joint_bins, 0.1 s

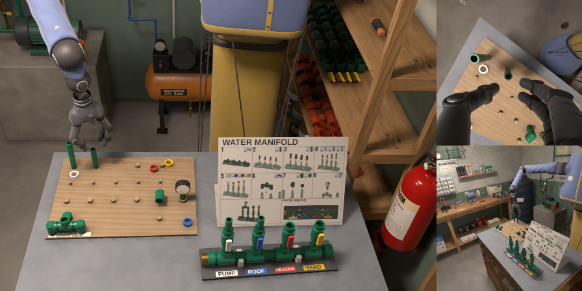R joints 97 72 -124 113 -64 -6 -2, 565 -517 962, -3 4 -100, -64 77 5, 38, tips 0 -31 177, 15 29 178, -15 29 178. Torso joints 905. Base. Camera 1747 -44 2092, -73 -3 -68, -8 100 5

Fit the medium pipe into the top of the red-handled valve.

128 129 128 128 128 128 126 63 128 128 128 128 128 128 128 128 128 128 128 128 128
